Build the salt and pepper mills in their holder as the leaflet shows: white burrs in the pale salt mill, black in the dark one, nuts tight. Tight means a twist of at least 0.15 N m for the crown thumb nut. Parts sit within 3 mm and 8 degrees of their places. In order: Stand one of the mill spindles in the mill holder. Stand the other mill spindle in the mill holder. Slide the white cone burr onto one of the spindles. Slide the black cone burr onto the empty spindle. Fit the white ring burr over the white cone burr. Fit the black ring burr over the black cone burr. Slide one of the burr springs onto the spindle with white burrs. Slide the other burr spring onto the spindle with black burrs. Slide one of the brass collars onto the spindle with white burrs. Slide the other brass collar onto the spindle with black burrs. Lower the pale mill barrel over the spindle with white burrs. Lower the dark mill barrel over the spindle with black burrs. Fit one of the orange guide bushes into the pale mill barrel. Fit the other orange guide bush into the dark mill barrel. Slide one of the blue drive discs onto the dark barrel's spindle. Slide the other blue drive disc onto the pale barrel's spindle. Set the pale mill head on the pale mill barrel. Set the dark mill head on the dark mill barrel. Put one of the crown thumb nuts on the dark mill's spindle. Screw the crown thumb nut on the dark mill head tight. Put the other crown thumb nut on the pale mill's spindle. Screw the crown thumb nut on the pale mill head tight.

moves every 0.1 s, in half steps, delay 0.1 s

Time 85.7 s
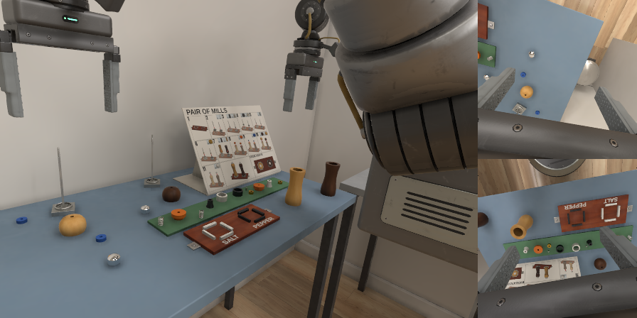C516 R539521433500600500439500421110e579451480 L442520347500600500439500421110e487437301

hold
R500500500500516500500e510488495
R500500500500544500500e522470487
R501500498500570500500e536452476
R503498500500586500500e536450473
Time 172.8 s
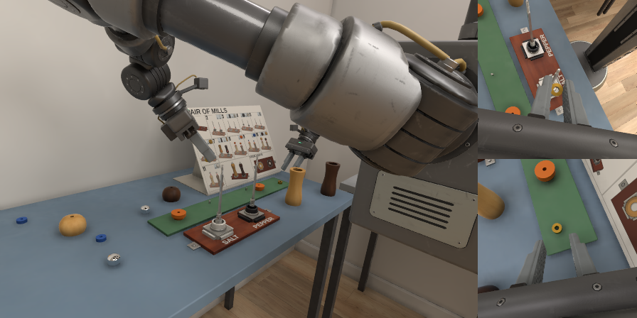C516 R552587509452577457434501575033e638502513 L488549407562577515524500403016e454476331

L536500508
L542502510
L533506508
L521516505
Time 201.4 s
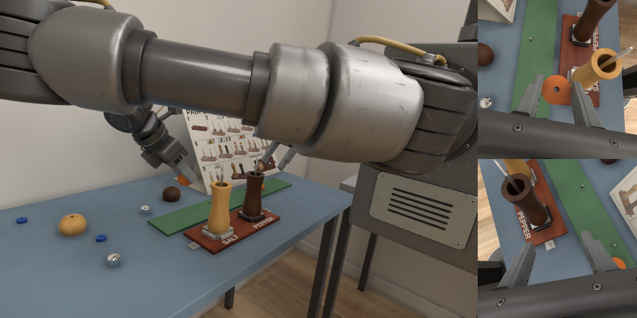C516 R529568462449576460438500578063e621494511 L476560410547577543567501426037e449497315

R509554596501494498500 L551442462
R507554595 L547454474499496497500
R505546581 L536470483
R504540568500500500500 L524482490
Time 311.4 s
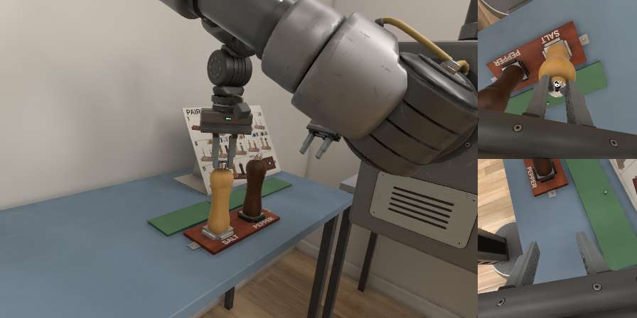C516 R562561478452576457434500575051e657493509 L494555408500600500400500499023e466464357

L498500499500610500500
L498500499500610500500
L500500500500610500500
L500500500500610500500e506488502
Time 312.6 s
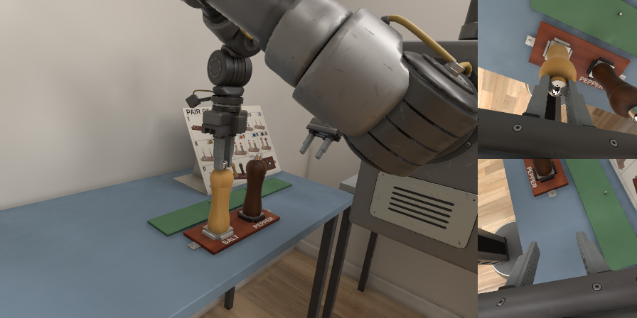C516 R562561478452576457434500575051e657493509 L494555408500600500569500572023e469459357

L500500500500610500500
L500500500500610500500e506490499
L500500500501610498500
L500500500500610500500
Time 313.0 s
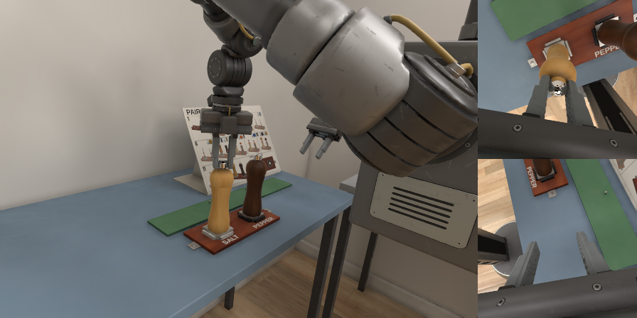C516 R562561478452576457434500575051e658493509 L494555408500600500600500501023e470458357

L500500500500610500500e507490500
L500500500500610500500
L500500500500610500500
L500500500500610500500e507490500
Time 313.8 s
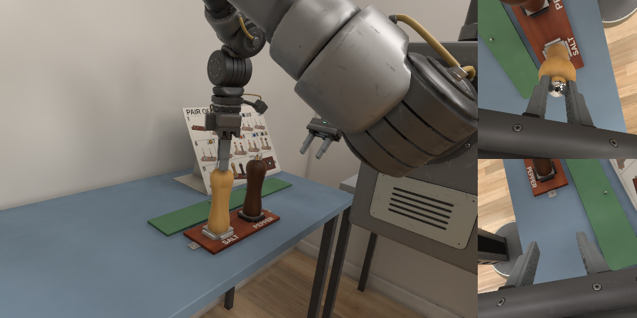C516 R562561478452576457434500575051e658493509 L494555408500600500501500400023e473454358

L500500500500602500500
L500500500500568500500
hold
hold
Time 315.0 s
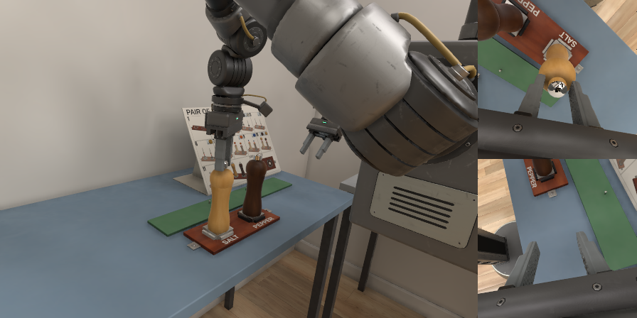C516 R562561478452576457434500575051e657493509 L494555408500600500489500401034e473454358

L500500500500390500500
L501500498500390500500
L500500500500390500500e494506498
L500500500500390500500
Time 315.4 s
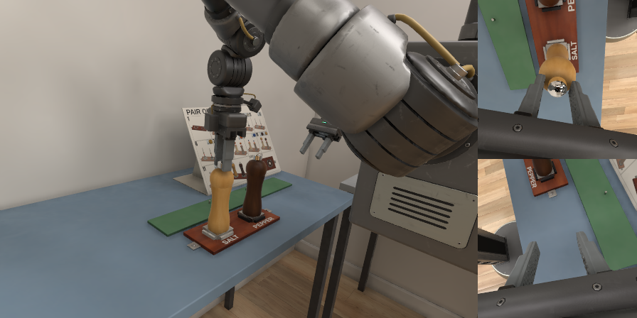C516 R562561478452576457434500575051e658493509 L494555408500600500563500422034e472456357

L500500500500390500500
L500500500500390500500
L500500500500392500500e496504499
L501500498500390500500
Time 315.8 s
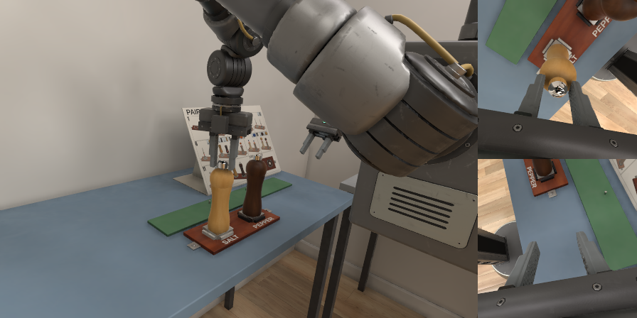C516 R562561478452576457434500575051e658493509 L494555408500600500599500489034e470458357

L501500498500390500500
L500500500500390500500
L500500500500390500500e497504501
L498500499500390500500
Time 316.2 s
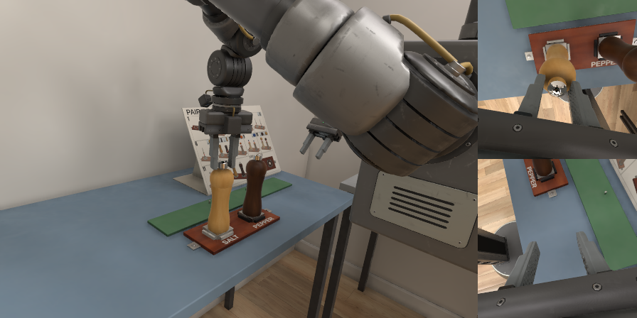C516 R562561478452576457434500575051e657493509 L494555408500600500578500563034e469459357

L500500500500390500500
L500500500500390500500
L500500500498390499500e499506502
L498500499498390499500
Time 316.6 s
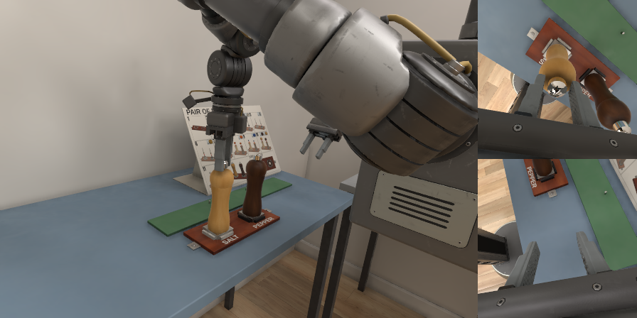C516 R562561478452576457434500575051e657493509 L494555408500600500511500599034e468461357

L500498500500390500500
L501498498499390502500
L501500498500390500500e499504502
L500502500500392500500
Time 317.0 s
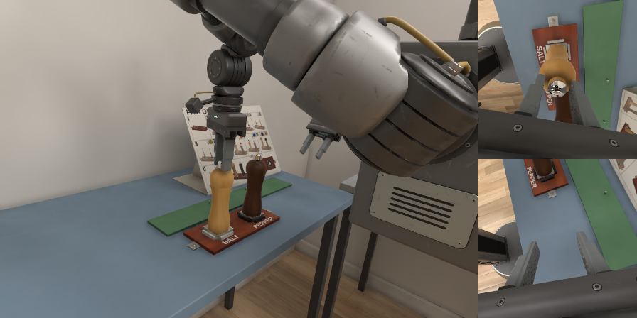C516 R562561478452576457434500575051e658493509 L494555408500600500437500578034e467462357

L500500500500392500500
L500500500500390500500
L500500500500390500500e497504501
L500500500500388500500
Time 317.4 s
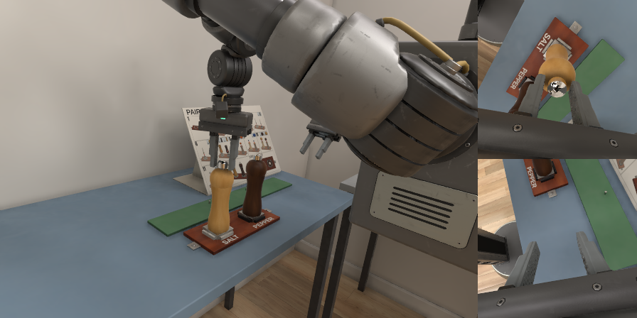C516 R562561478452576457434500575051e658493509 L494555408499600500401499511034e466464357

L500500500500396500500
L500500500500434500500
hold
hold
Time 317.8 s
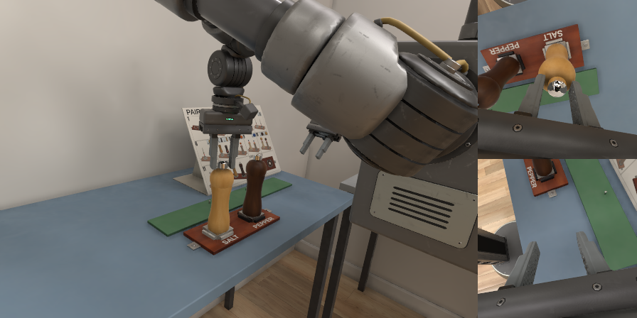C516 R562561478452576457434500575051e658493509 L494555408499600500407499462034e466465357

hold
L501500498500504500466
L501500498500510500500
L500500500500522500500
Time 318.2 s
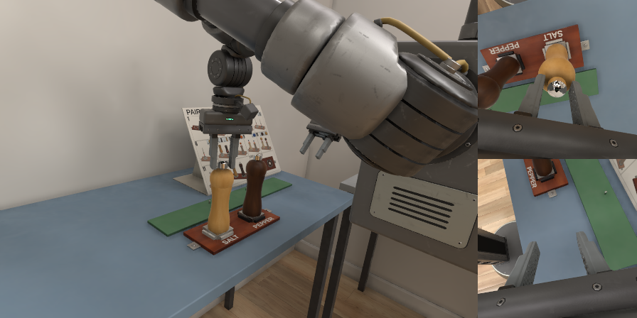C516 R562561478452576457434500575051e658493509 L494555408499600500406499465023e466465357

L500500500500536500500e504492498
L500500500500566500500
L500500500500592500500
L500500500500608500500e503492499
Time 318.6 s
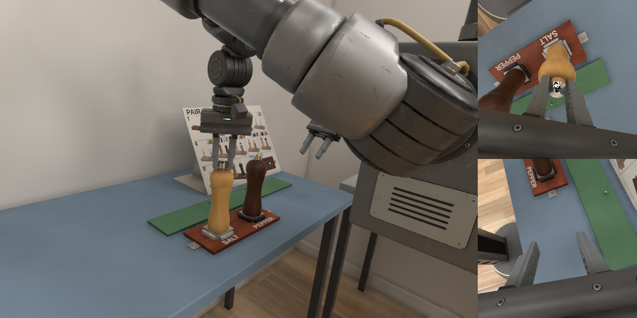C516 R562561478452576457434500575051e658493509 L494555408499600500400499508022e466464357

L500500500500610500500
L500500500500610500500
L500500500500610500500e506490499
L500500500498610499500
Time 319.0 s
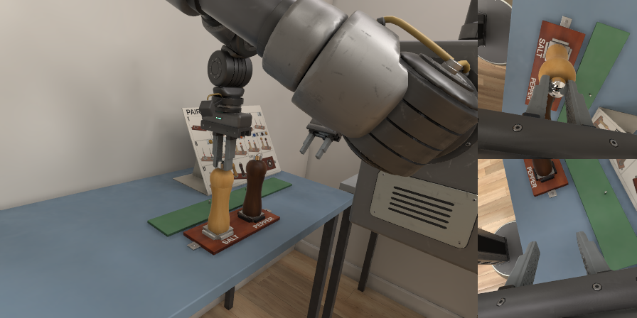C516 R562561478452576457434500575051e657493509 L494555408500600500435499576022e467463357

L500500500500610500500
L501500498500610500500
L500500500500610500500e507488500
L500500500500610500500
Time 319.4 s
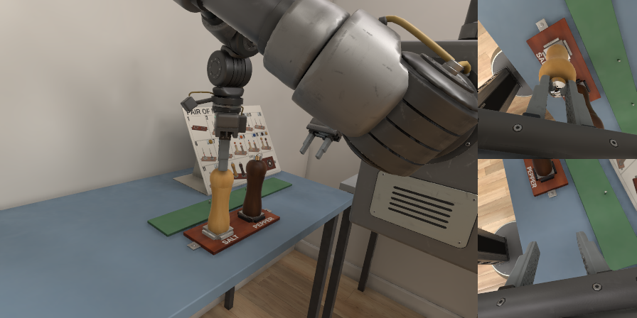C516 R562561478452576457434500575051e657493509 L494555408500600500508500600022e468461357

L500500500500610500500
L500500500500610500500
L500500500500610500500e509488501
L500500500500610500500
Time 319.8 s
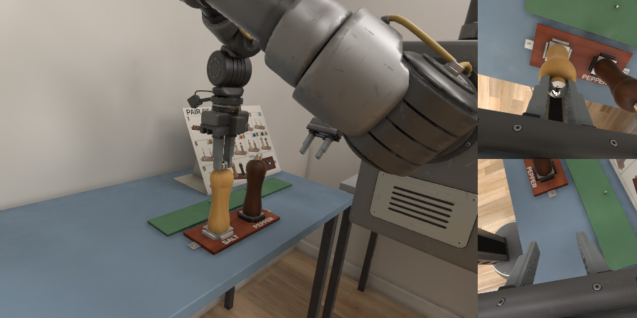C516 R562561478452576457434500575051e657493509 L494555408500600500577500564022e469459357

L501500498500610500500
L500500500500610500500
L498500499500610500500e507488500
L498500499500610500500
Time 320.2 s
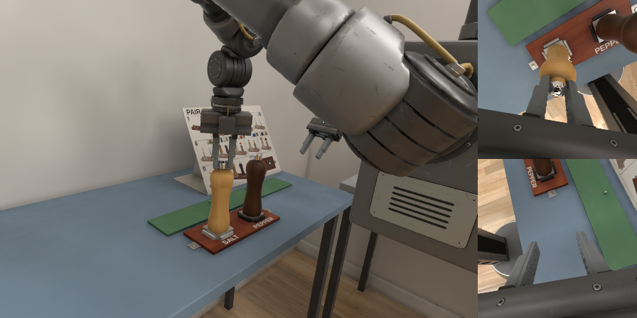C516 R562561478452576457434500575051e657493509 L494555408500600500600500492022e470458358

L501500498500610500500
L500500500500610500500
L500500500500610500500e509490501
L500500500501610498500
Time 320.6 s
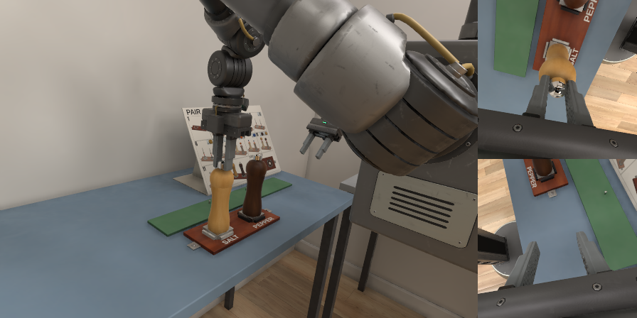C516 R562561478452576457434500575051e657493509 L494555408500600500565500424022e472456358

L500500500501610498500
L498500499500610500500e507490500
L498500499500610500500
L500500500500610500500
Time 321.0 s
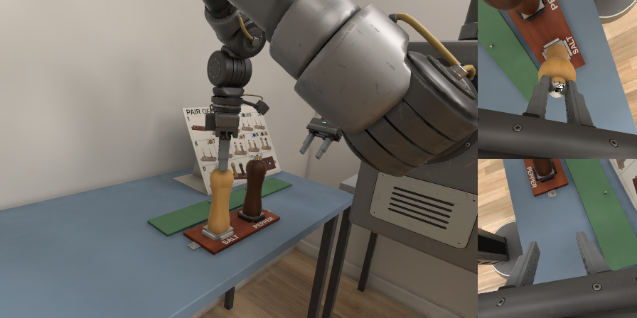C516 R562561478452576457434500575051e658493509 L494555408500600500492500400022e473454358

L500500500500604500500
L500498500500566500500e507492500
L500498500500526500500
hold
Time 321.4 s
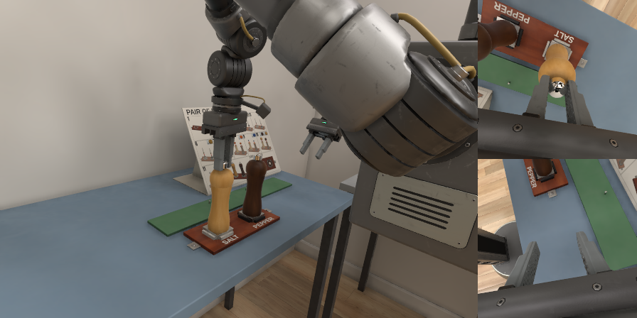C516 R562561478452576457434500575051e658493509 L494555408500600500446500416022e474453358

hold
hold
hold
L500498500500496500514
L500498500500490500511
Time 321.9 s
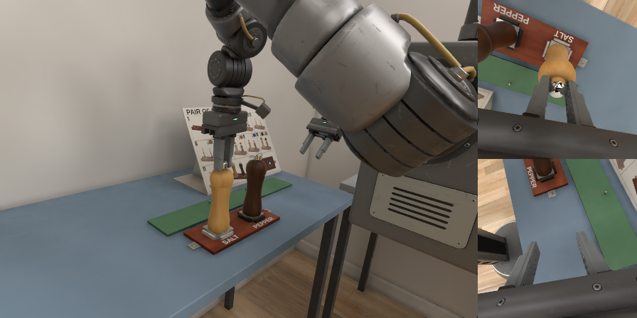C516 R562561478452576457434500575051e658493509 L494555408500600500446500416022e474453358

L501498498500478500500
L499500497500464500500
L499502497500434500500
L500500500500406500500e496504499
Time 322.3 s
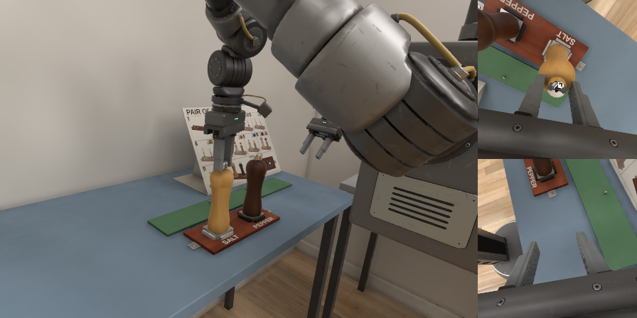C516 R562561478452576457434500575051e658493509 L494555408500600500471500404033e473454358

L500500500500394500500
L500500500500390500500
L500500500500390500500
L500500500500388500500e496504499
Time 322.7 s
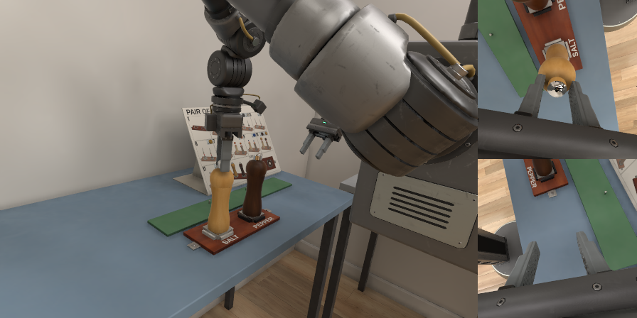C516 R562561478452576457434500575051e658493509 L494555408500600500547500411033e471456358

L500500500500390500500
L500500500500390500500
L500500500500392500500
L501500498500390500500e497506501
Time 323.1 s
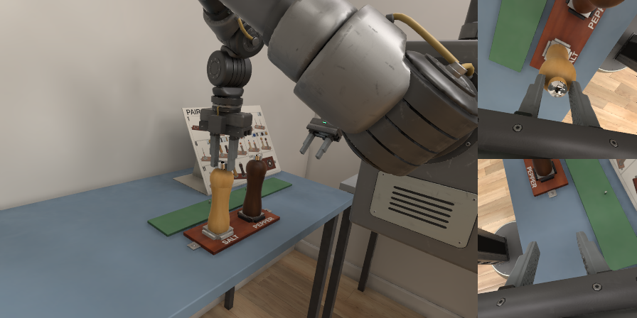C516 R562561478452576457434500575051e657493509 L494555408500600500595500470033e470458357

L501500498500390500500
L500500500499390502500
L500500500500390500500
L500498500500390500500e497504498
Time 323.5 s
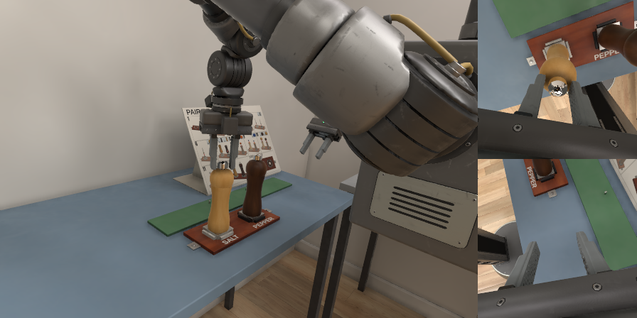C516 R562561478452576457434500575051e657493509 L494555408500600500589500546033e469459357

L498500499500390500500
L498500499500390500500
L501500498500390500500e496508499
L500500500500390500500
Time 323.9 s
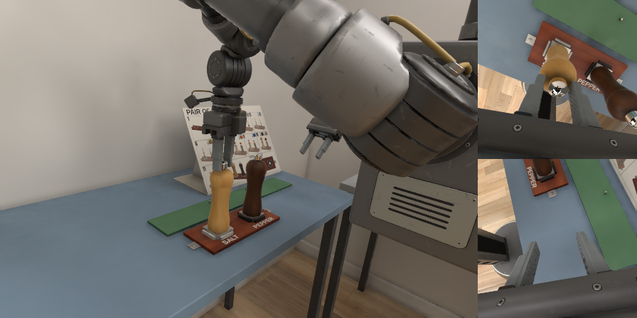C516 R562561478452576457434500575051e658493509 L494555408500600500530500595033e468461357

L500500500500390500500
L500500500500390500500e496506502
L500500500498390499500
L500500500498390499500
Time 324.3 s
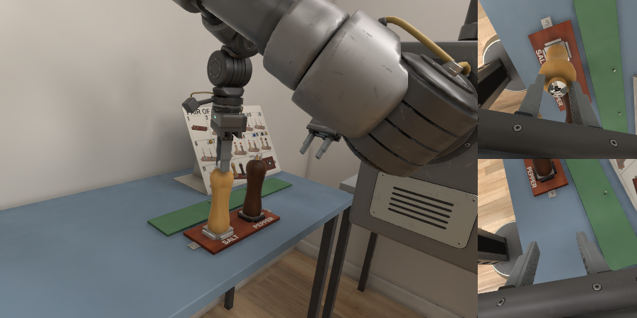C516 R562561478452576457434500575051e658493509 L494555408500600500454500589033e467462357

L500500500500390500500e497506501
L500500500500390500500
L501500498500392500500
L501500498500390500500e497506501
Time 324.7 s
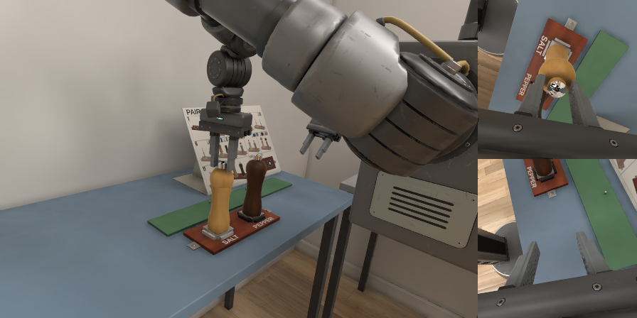C516 R562561478452576457434500575051e658493509 L494555408500600500405500531033e466464357

L500500500500388500500
L500500500500396500500
L500500500500434500500
L500500500500474500500
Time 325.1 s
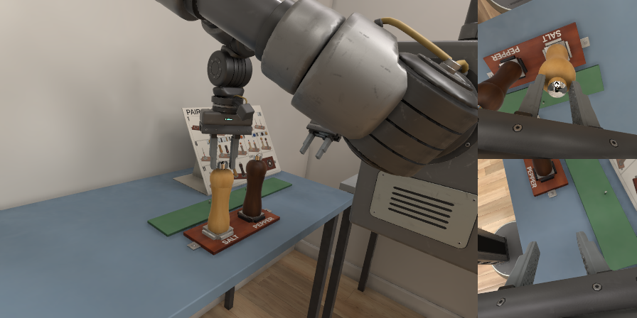C516 R562561478452576457434500575051e658493509 L494555408500600500407500464033e465465357

hold
hold
L501498498500504500466
L498500499500510500500
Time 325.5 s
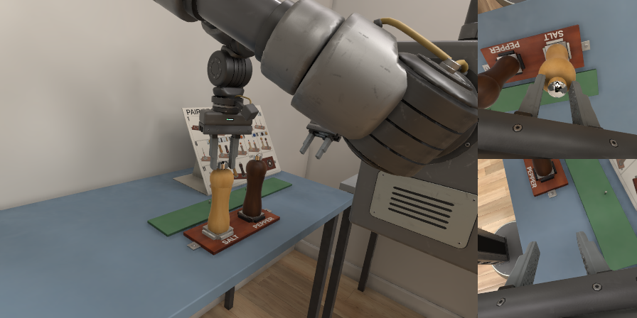C516 R562561478452576457434500575051e658493509 L494555408500600500407500463032e465465357

L498500499500522500500
L500500500500538500500
L500500500500566500500e506490502
L500500500500592500500
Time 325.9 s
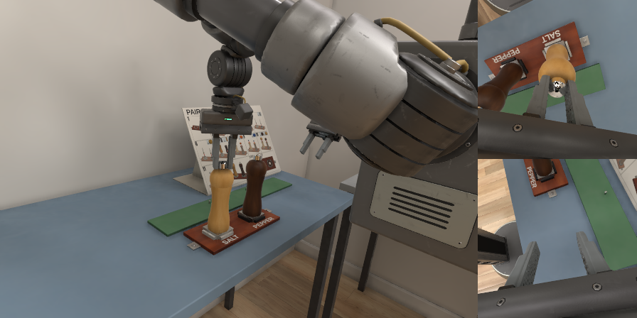C516 R562561478452576457434500575051e658493509 L494555408500600500401500490022e466465357

L500500500500608500500
L500500500500610500500e507490500
L500500500500610500500
L500500500500610500500
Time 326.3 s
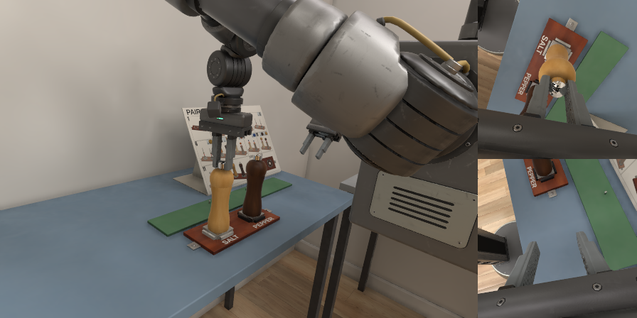C516 R562561478452576457434500575051e657493509 L494555408500600500422500563022e467463357

L500500500500608500500
L500500500500610500500e506490502
L501500498500610500500
L501500498500610500500
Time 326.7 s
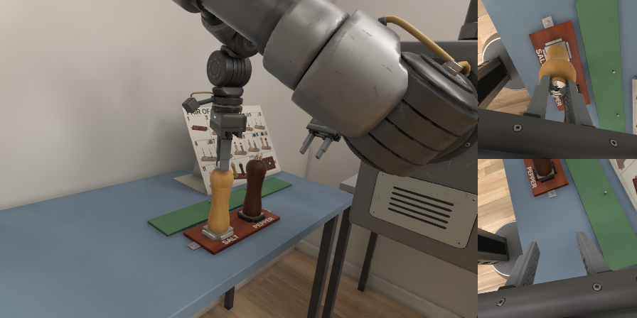C516 R562561478452576457434500575051e657493509 L494555408500600500489500599022e468461357

L500500500500610500500e507492500
L500500500500612500500
L500500500500610500500
L501500498500610500500e506490502
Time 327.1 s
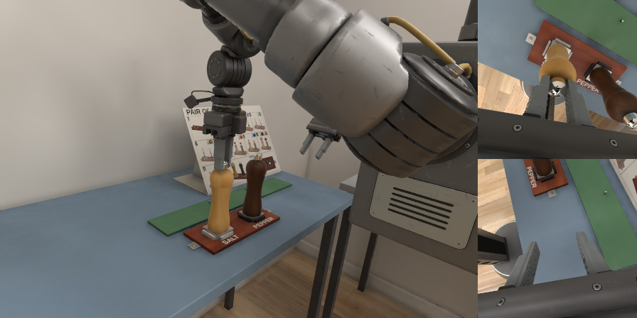C516 R562561478452576457434500575051e658493509 L494555408500600500562500578022e469460357

L500500500500610500500
L501500498500610500500
L500500500500610500500e506492499
L498500499500610500500
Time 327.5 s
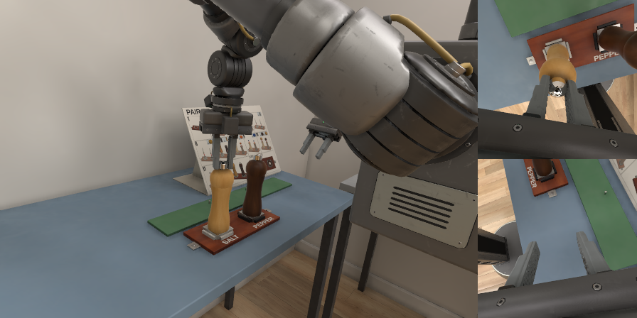C516 R562561478452576457434500575051e658493509 L494555408499600500599501511022e470458358

L498500499500610500500
L499500497500610500500e506490499
L500500500500610500500
L500500500500610500500
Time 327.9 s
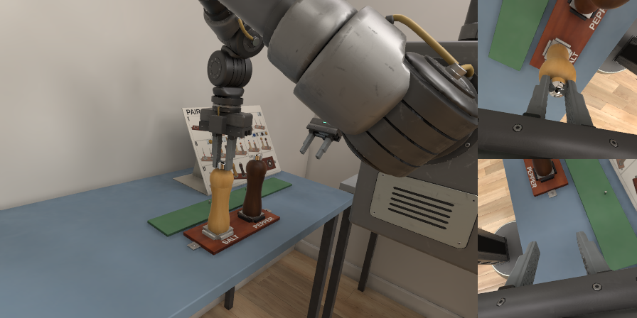C516 R562561478452576457434500575051e658493509 L494555408500600500578500438022e471456358

L500500500500610500500e507490500
L498500499500610500500
L500500500500610500500
L500500500500610500500e507490500
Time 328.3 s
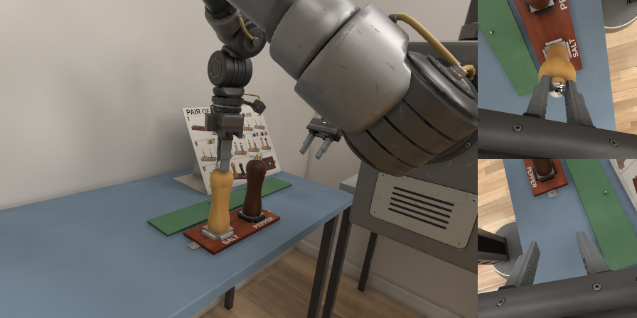C516 R562561478452576457434500575051e658493509 L494555408499600500511500401022e472455358

L500500500500610500500
L498500499500602500500
L498500499500566500500
hold
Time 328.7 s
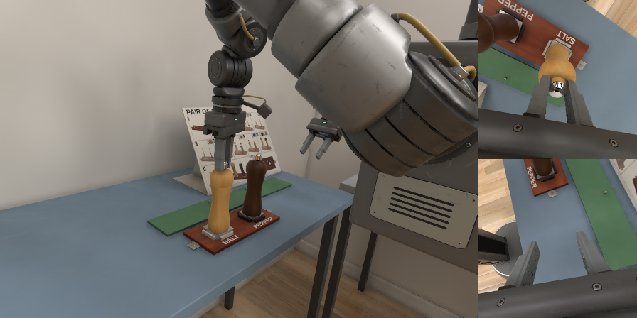C516 R562561478452576457434500575051e657493509 L494555408500600500447500415022e473454358

L500500500
L500500500500500500500
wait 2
L500500500500496500514
L500500500500490500512
